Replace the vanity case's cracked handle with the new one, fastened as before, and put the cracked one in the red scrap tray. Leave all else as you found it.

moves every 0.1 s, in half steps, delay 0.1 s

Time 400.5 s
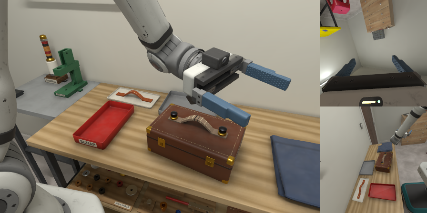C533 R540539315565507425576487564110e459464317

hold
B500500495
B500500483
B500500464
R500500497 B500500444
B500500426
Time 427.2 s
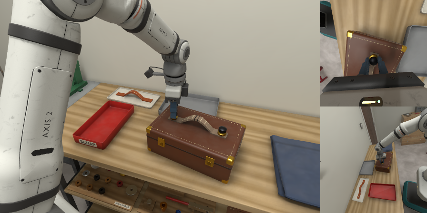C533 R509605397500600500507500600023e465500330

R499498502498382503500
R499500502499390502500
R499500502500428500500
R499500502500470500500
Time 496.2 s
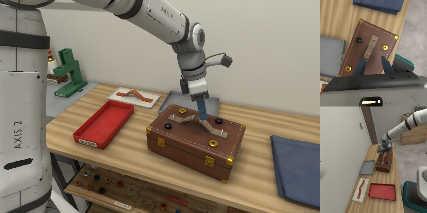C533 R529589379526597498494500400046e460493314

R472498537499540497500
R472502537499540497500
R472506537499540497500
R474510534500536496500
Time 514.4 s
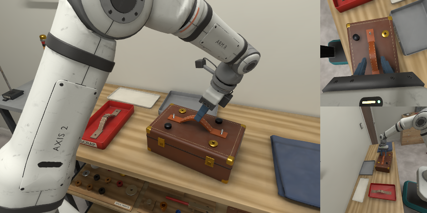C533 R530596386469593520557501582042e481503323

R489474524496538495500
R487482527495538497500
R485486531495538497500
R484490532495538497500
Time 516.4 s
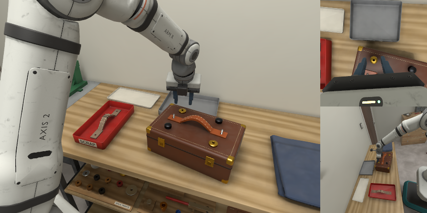C533 R518599410506595532598500481042e466499326

hold
hold
R500514500
R500526500
R500534500
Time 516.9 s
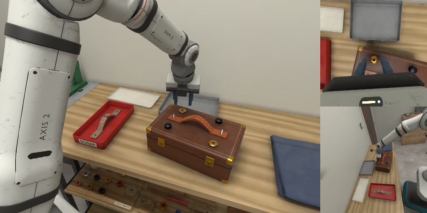C533 R518601410506595532598500481042e466499327

R500528500
R500524500
R498520499
hold
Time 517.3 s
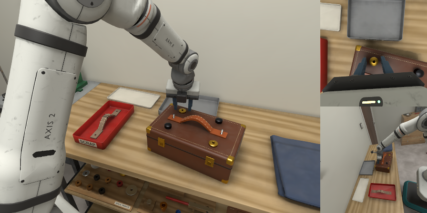C533 R518607410506595532598500481042e468500329

hold
hold
R500500500
R500500500502500501460
R500500500502500501460
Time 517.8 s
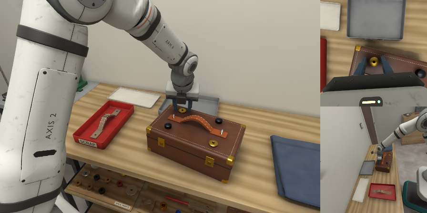C533 R518608410506595532598500481042e469501329

R500500500500500500462
hold
R500500500
hold
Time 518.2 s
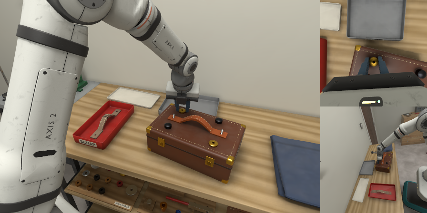C533 R518608410506595532598500481026e469501329

R500498500
R500486500
R499474497500504500500
R494464490500514500500
R487462481500522500500
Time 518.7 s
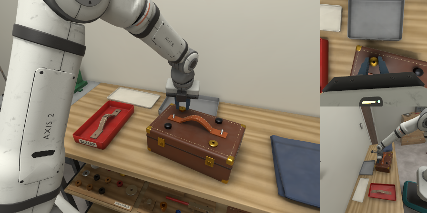C533 R518604410507595532598500479026e468500328

R481460473500530500500
R476460468498534499500
R474466465498534499500
R474474465500530500500
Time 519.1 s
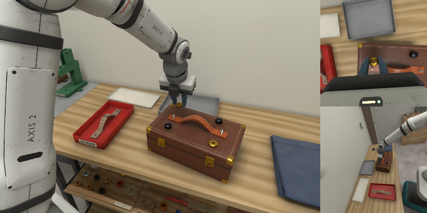C533 R514596404514595529591500458026e461496322

R479490472500522500500
R485502482500514500500
R492506491500508500500
hold
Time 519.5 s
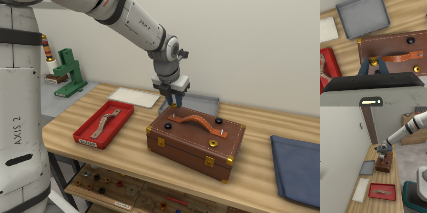C533 R510595399518595527584500446026e456493316

hold
hold
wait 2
R500516500
R501530498
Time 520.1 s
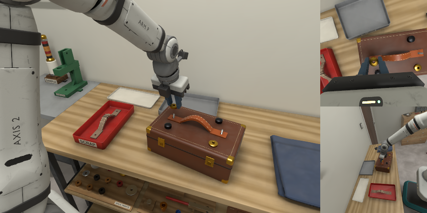C533 R510595399518594527584500445026e456493316

R501534498
R498526499
R498522499
R500522500
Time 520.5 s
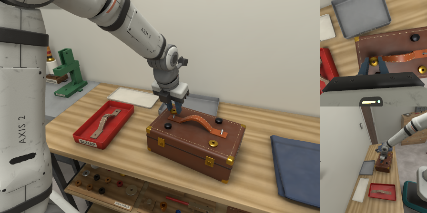C533 R510601399518594527584500445026e457494318

R500524500
R500524500
R498516499
hold
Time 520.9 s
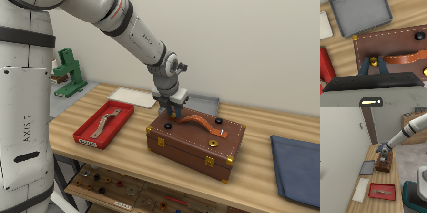C533 R510606399518594527584500445026e459495320

hold
R500500500
R500500500500500500516
hold
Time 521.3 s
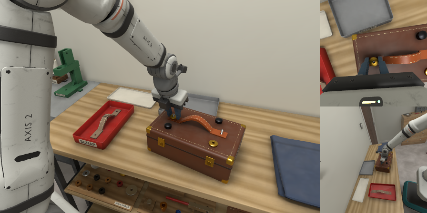C533 R510607398518594527584500445026e459495321

hold
hold
R500498500
R500486500
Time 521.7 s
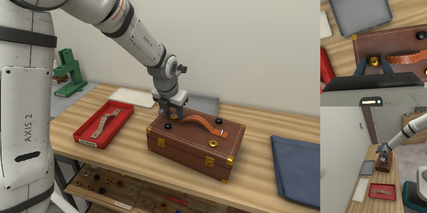C533 R510607398518594527584500445042e459495321

R500474500498496499500
R498472495494490499500
R496478491490482501500
R494484485486474501500
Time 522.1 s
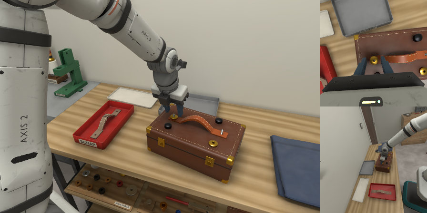C533 R510602398517595526586498449042e458494319

R494484483483468502500
R491486479483466502500
R490488476483464502500
R489490475483464502500
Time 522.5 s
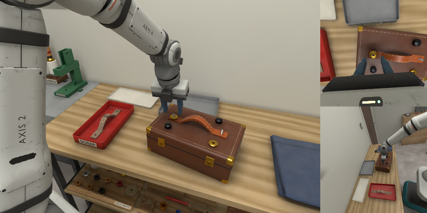C533 R508599394511598518595495470042e458494318

R489492475482464504500
R490496474484466505500
R490498474485466506500
R490500474487466507500
